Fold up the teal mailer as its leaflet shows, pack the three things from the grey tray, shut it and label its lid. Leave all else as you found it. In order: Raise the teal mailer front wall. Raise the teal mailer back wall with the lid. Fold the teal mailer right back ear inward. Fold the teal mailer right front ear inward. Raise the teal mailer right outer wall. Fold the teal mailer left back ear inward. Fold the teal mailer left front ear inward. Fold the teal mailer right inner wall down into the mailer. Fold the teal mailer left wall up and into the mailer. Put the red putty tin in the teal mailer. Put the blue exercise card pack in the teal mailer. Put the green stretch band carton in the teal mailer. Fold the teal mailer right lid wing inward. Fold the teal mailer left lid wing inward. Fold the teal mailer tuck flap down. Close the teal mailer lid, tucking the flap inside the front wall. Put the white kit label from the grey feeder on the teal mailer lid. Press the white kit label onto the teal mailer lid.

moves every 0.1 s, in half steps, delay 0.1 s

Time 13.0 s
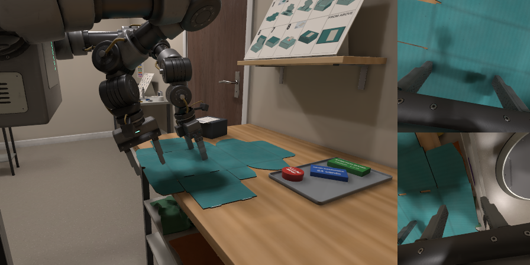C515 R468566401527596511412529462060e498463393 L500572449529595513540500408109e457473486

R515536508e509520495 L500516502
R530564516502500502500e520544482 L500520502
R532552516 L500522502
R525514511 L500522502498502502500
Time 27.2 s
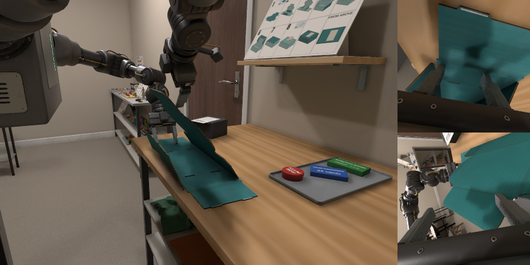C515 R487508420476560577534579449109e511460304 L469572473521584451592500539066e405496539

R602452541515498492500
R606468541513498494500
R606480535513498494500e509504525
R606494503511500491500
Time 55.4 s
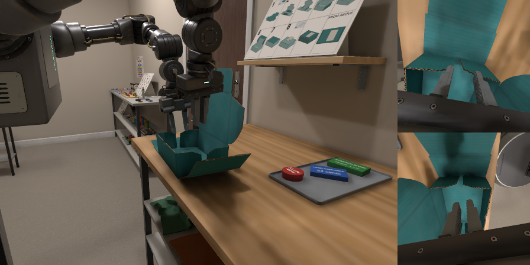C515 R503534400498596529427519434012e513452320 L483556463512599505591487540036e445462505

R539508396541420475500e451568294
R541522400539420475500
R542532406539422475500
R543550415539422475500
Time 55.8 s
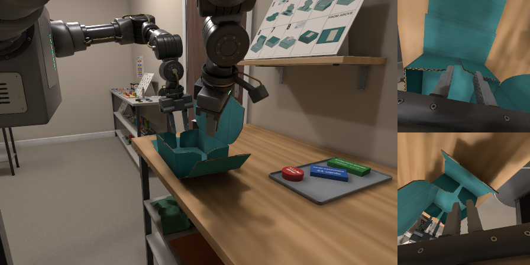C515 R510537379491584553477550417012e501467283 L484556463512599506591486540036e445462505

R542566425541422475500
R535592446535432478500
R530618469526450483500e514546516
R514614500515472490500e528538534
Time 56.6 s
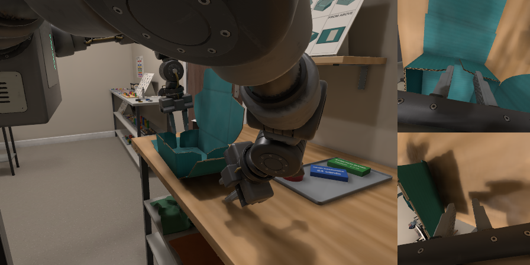C515 R514565376473571565527571435045e503484284 L484556463512599506591486540036e446461505

R478470582508500481500
R487468571511500473500
R490468567512500469500
R487472571512500471500e515500526
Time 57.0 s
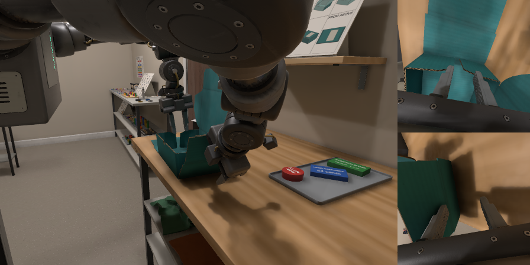C515 R510559392485570570539569440058e505484288 L484556463512599506591486540036e446462505

R480476578511500477500e521502539
R476480578508500485500e526498550
R475482567505500491500e524498551
R479486554503500494500e519500543
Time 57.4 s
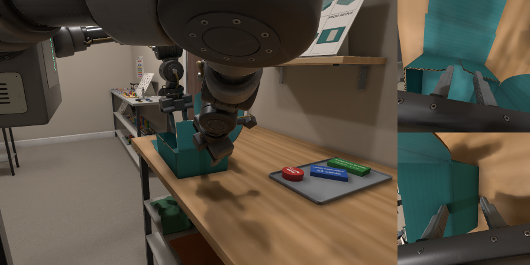C515 R506555405493567574548567443058e509484294 L483556463512599506591486540036e445462505

R482492544502500496492
R488504533491502495500
R495510522475508489484
R502514512464514485500
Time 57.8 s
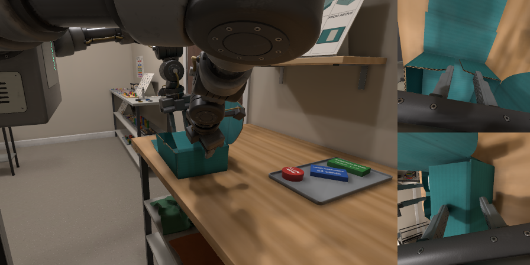C515 R503553412497569572550563441050e512484302 L484556462512599505591487540037e446462505

R507518505458516483495
R509522505456518482500
R511528505456518482496e510432648
R514536504456518482500e499446655
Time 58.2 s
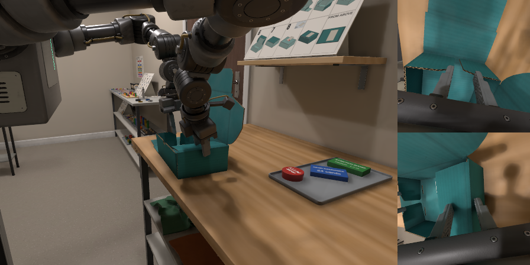C515 R503556412513586549548538421037e517473323 L484556462513599505591486540037e446462505

R513548506458516483500e489472654
R515552506462516485500e480492643
R516558504466514486500
R514550504475510489500
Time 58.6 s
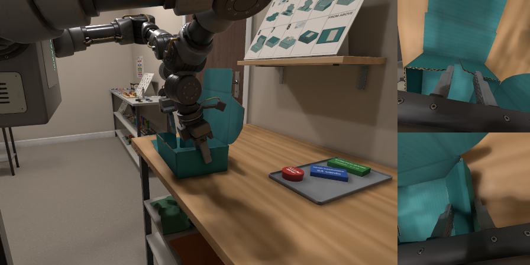C515 R505564413527594522541509409036e516465353 L484556462513599505591486540036e446462505

R508534503487506494464
R506514497497502496500
R509502491503500494500
R512496487503500490500
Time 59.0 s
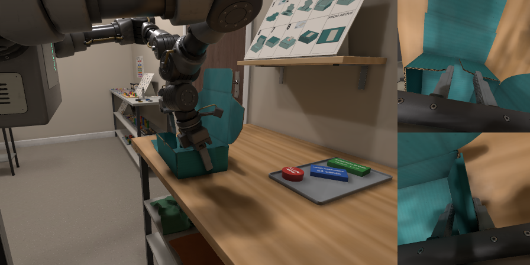C515 R506569413533593514539500408036e513468364 L484556462513599505591486540036e445462505

R512492487503500488500
R509494491503500490500
hold
hold
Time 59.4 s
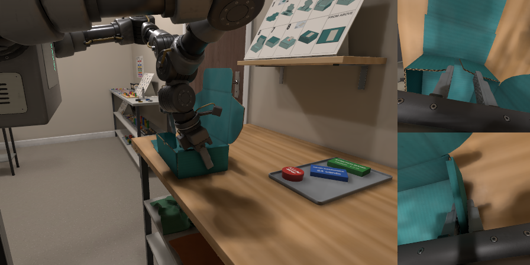C515 R508568410539591517539501408009e514467362 L483556462512599505591486540037e445462505

hold
hold
hold
R503512504500500500509
R503522504
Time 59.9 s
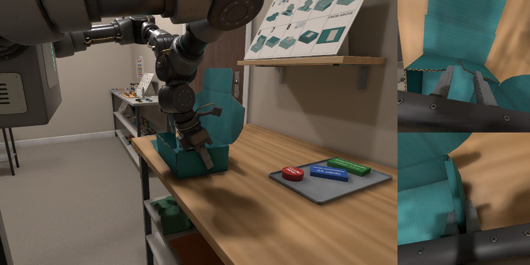C515 R508568410539591516539500408008e514467363 L483556462512599506591487540037e445462505

R503532504
R503538504502502500509
R503530504
hold
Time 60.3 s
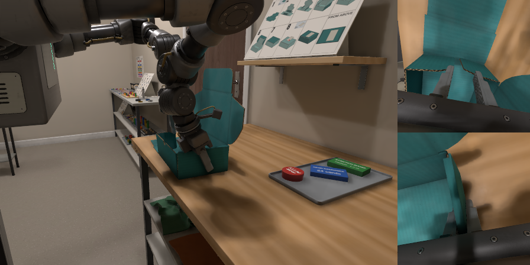C515 R508570410537592515539500408010e514470363 L483556462513599506591486540037e446462505

hold
hold
hold
R505510507503500494525
R505496507
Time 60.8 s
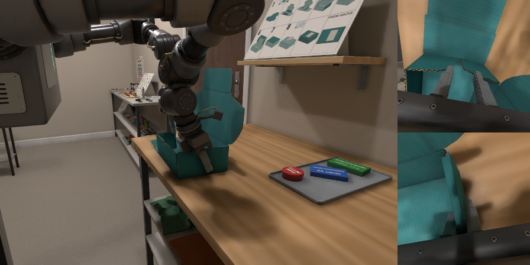C515 R507570410536592515539500408010e514470362 L483556462512599506591486540036e446462505

R503488506
R500484504
R498490502
R500496500
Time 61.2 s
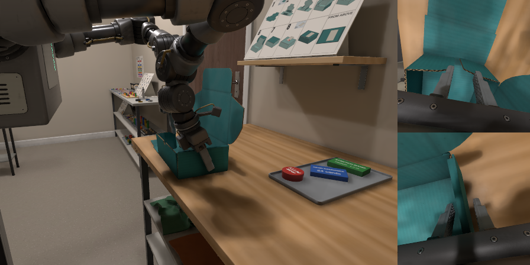C515 R507567411538591516539500408035e514467363 L483556462512599505591487540036e445462505

hold
hold
hold
R485476492500500502500 L482492518498508504500
R468448484498500504500e490444503 L467462536500518504500e463462538
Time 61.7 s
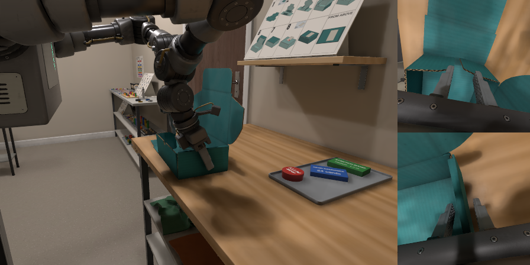C515 R507567410539591516539500408035e513466364 L483556463512599505591487540037e444461506

R458432481497500506500e486428502 L462456544500538504500e452456546
R455430486497500508500 L463470540500558502515
R470430516495500511500 L467490540500568502500
R487444553492500515517 L470500543502570502531
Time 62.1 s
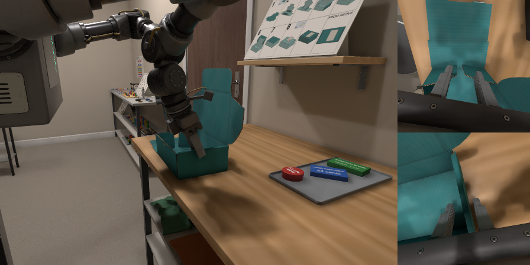C515 R498553407535593515539500408035e510452364 L476549471511599502599489509045e435455516

R497498574492500517500 L472512545501570504500
R499560572494500515531 L472520545501570504518
R502602549497500510500e504584549 L475528541502570502500e468512532
R503612527497500506500 L477536537502572502500e472514529
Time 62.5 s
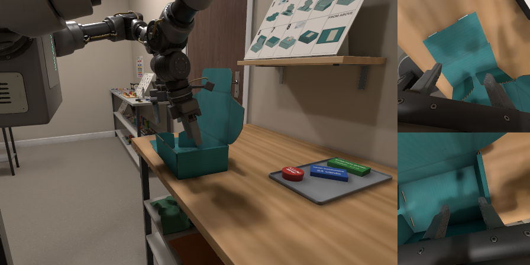C515 R498553420525596511539500408060e509454369 L470551479509600498594491467084e429456522

R501586508500500504500 L482544532502570502500e481522522
R500554502 L486554529502570502500e492532515
R498534498 L493564523502570502500e505538505
R498528500 L500566518500566502500
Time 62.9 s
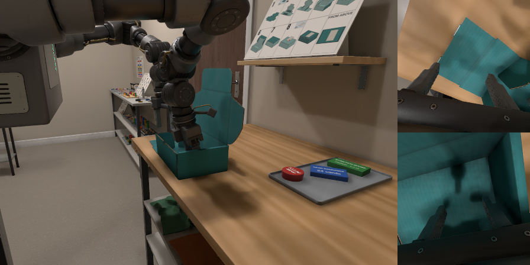C515 R498571423522597509539500408066e510468375 L467560486505600495566493425085e425461527

R500520498 L503546510500544502500
hold
hold
hold
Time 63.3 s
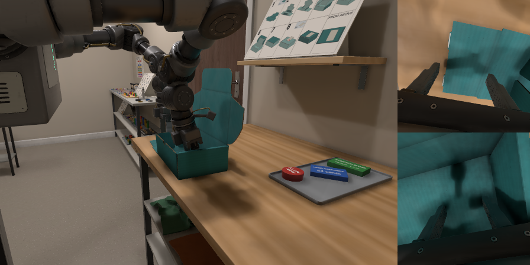C515 R498572423523597510539500408066e510470375 L466569489502600494539494408085e427466527

hold
L502502500
L500510496
L497528490500498500500
L498530488
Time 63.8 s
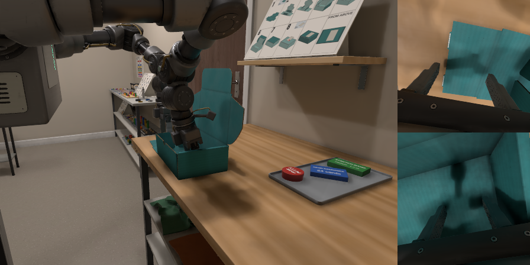C515 R498572423523597510539500408066e510470375 L466570488503600495539494408085e427468527

L501520488500498500500
L505506491
L506504487
L505500489496500500500
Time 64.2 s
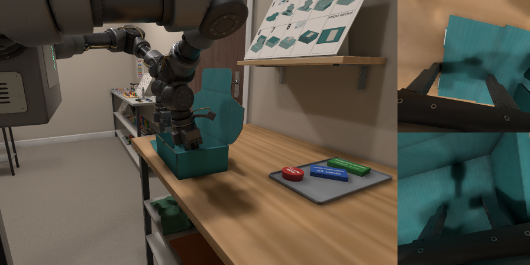C515 R498572423523597510539500408066e510470375 L466573486503600495540495409085e429469526

L505494493494500499500
L505482495488500497500
L505472493485500492500
L507464491479500489500
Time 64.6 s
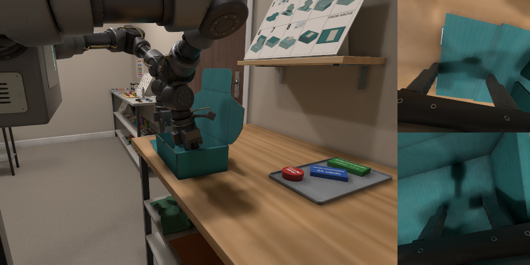C515 R498572423523597510539500408066e510470375 L466571485504600491540490409086e425468528

L507460491471500488500
L508456487466500486500
L510454485464500483500e426502543
L510454481464500483500
